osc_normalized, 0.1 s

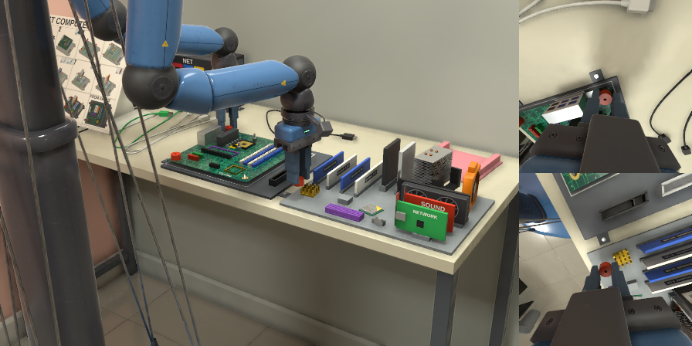R 306 -304 885, 1 0 -100, 98 -17 1, 23. L 524 57 861, 0 0 -100, 87 -49 0, 24. Base. Camera -798 -1001 1489, 74 53 -42, 58 -82 -3

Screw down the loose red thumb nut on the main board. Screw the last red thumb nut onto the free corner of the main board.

[0.003, 0.085, 0.011, -0.004, 0.001, 0.254, 0.63, 0.002, 0.000, 0.000, -0.005, 0.002, -0.361, 0.65, 0.000, 0.000, 0.000]
